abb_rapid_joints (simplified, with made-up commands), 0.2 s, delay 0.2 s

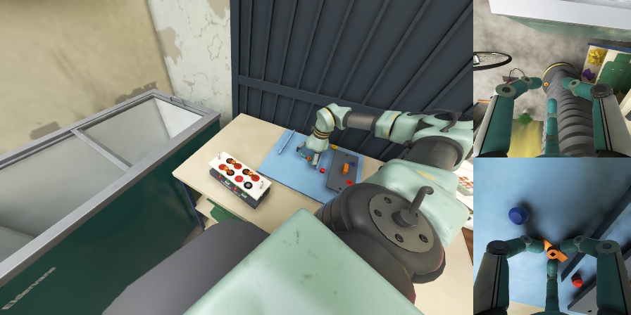R joints 97 97 -117 93 -116 83 -43, 284 -630 831, 0 0 -100, -96 -26 0, 28, tips 0 -22 132, 19 11 132, -19 11 132. L joints 130 63 -117 119 -106 110 -18, 391 329 1064, -1 0 -100, 83 -56 -1, 39, tips 0 28 147, 24 -14 147, -24 -14 147. Torso joints 356. Base. Head -37 47. Camera 87 -49 1390, 54 -41 -73, -60 -80 0
T_ROB_R: MoveAbsJ [96.5,97.3,-116.5,93.1,-116.1,82.7,-42.5], v10, fine, tool0;
T_ROB_R: g_MoveTo 28.4;
T_ROB_R: Set_thumb [0.0,-21.5,132.3];
T_ROB_R: Set_index [19.5,11.3,132.3];
T_ROB_R: Set_middle [-19.4,11.4,132.4];
T_ROB_L: MoveAbsJ [130.1,62.9,-117.3,118.8,-105.8,109.6,-18.1], v10, fine, tool0;
T_ROB_L: g_MoveTo 39.2;
T_ROB_L: Set_thumb [0.0,27.7,146.6];
T_ROB_L: Set_index [23.7,-13.7,146.6];
T_ROB_L: Set_middle [-24.1,-13.7,146.9];
Set_torso [356.0];
Set_base [0.0,0.0,0.0];
Set_head [-37.2,46.9];

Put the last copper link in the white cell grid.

T_ROB_R: MoveAbsJ [96.5,97.2,-116.6,93.0,-116.0,82.7,-42.5], v10, fine, tool0;
T_ROB_R: g_MoveTo 15.9;
T_ROB_R: Set_thumb [0.0,-16.9,132.3];
T_ROB_R: Set_index [13.0,8.1,132.3];
T_ROB_R: Set_middle [-13.1,7.7,132.4];
T_ROB_L: g_MoveTo 39.1;
T_ROB_L: Set_thumb [0.0,27.2,146.8];
T_ROB_L: Set_index [23.5,-13.7,146.5];
T_ROB_L: Set_middle [-24.0,-13.6,147.0];
Set_head [-37.1,46.9];
